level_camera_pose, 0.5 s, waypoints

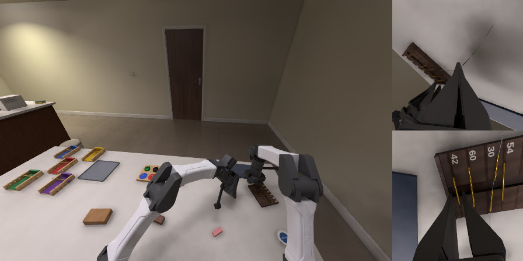R 361 640 519, -2 100 -3, 23 -2 -97, 13. L 201 634 430, 63 78 6, -58 42 70, 0. Camera 672, 0 48 88, 100 0 0
R590660380498600497523498403013 L550659357563578506442542570000

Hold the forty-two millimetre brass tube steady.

hold
